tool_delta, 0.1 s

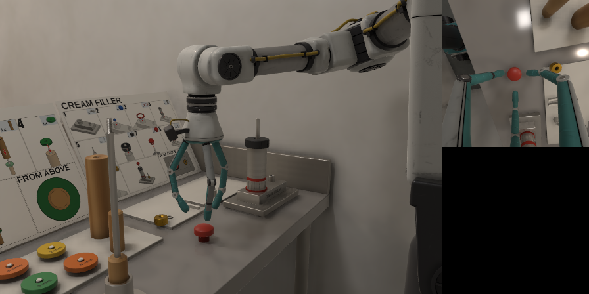R -37 301 772, 0 100 0, -29 0 96, 58, tips 0 -35 199, 30 18 199, -31 17 199. Base. Camera 371, 0 22 98, 100 0 0

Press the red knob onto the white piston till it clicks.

R500499508t500500500i500500500m500500500 B500500500
